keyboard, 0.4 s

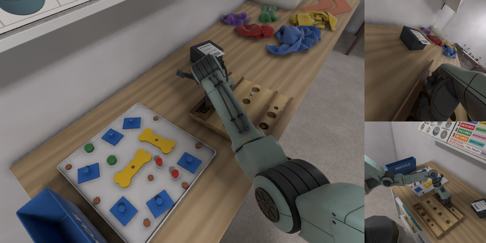R 111 549 546, 0 100 0, 56 -1 83, 12, tips 22 34 129, 23 77 131, 8 52 87, -13 49 78. Base. Camera 573, -2 78 63, 100 3 0

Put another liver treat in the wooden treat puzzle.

> r2 thumb 0 1 0 middle 0 0 1 ring 0 0 1
